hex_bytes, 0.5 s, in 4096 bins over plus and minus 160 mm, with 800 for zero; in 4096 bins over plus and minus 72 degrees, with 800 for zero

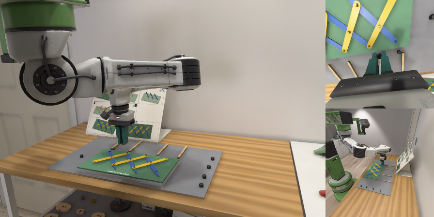R -178 386 991, 0 100 1, -93 0 37, 13. Base. Camera 461, -1 25 97, 100 4 0

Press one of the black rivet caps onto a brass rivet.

8FE6CE88C800800800FFF800800800
